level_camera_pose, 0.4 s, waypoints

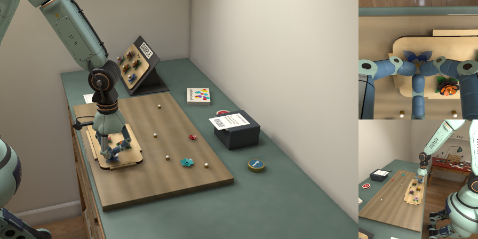R -195 710 1053, 0 100 1, 19 -1 98, 6, tips 0 -12 132, 10 5 132, -9 5 132. Base. Camera 761, 0 49 87, 100 -1 0
R451677513500600501519499598006t500500500i500500500m500500500 B500500500

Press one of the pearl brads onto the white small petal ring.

R451676513500600501519499598000t500511493i485491488m514492488
